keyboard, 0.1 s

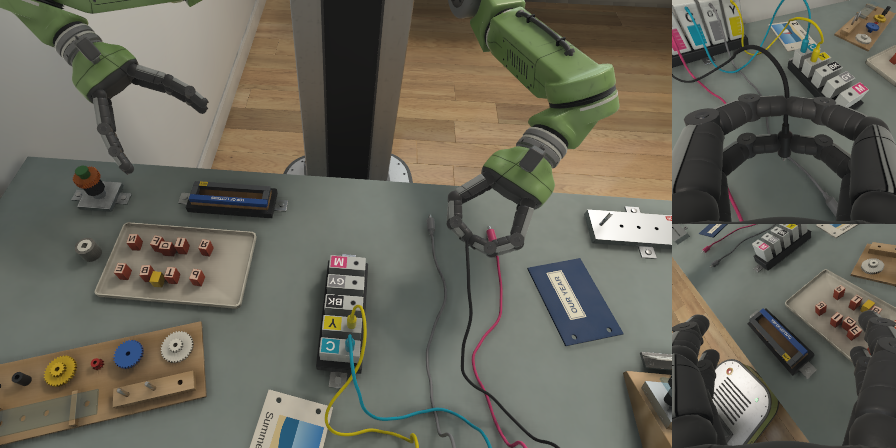R -268 473 480, 65 57 -50, -69 18 -70, 126, tips 18 -74 147, 18 74 147, -18 74 147, -18 -74 147. L 175 510 299, -60 48 -64, -76 -8 65, 0, tips 18 7 130, 18 -4 131, -18 -9 129, -18 12 129. Base. Camera 625, 0 84 55, 100 1 0

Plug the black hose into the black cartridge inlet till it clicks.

L> a18 r4 s6 k4 e1 j3
